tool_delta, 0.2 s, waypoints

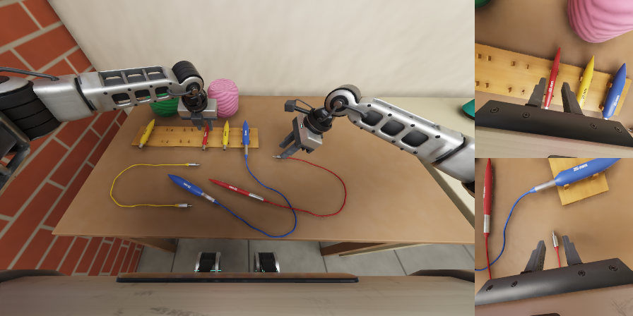R 153 404 326, -41 91 5, 11 0 99, 34. L -117 397 428, 1 96 26, 100 0 -3, 31. Base. Head 0 54. Camera 451, 0 81 59, 100 0 0

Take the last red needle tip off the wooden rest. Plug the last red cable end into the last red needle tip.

R490500519500500501488 L495498520500500500496 B500500500 E500498
